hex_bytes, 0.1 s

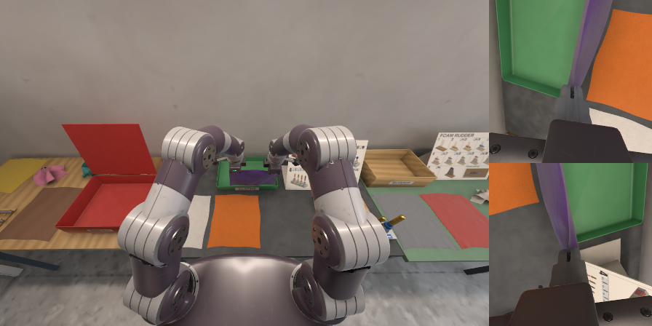R 130 620 503, 0 96 28, -1 -28 96, 2. L -39 620 509, 0 96 28, 0 28 -96, 2. Base. Head 0 48. Camera 838, 0 74 67, 100 0 0

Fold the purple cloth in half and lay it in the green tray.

8228948327A38077EBFBF7DC76A83A85480B7FCFFD800800800800800
